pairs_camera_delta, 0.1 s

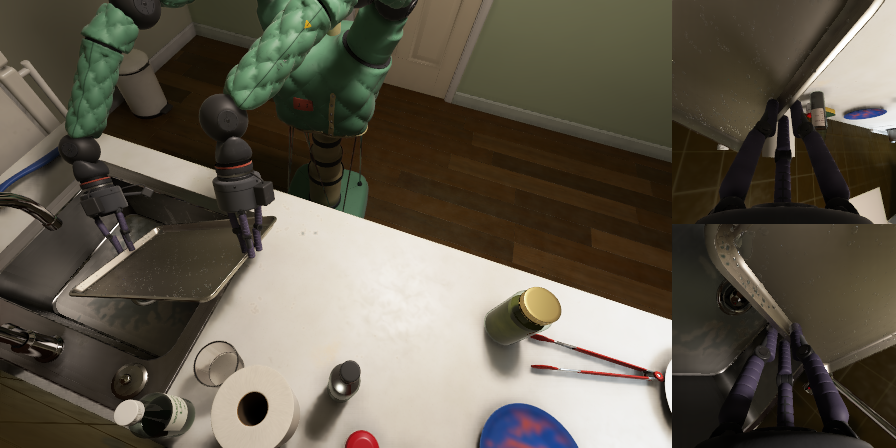R -516 57 823, 28 93 25, 89 -15 -43, 17. L -165 47 652, 8 90 42, 75 -33 57, 17. Camera 1667, 5 -52 -85

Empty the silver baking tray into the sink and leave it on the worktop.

R: position x=+9 y=+0 z=+6 rotation rx=+9.8 ry=-5.9 rz=-0.1 grip=-17 | L: position x=+25 y=+27 z=+39 rotation rx=+10.0 ry=-4.5 rz=-0.4 grip=-17
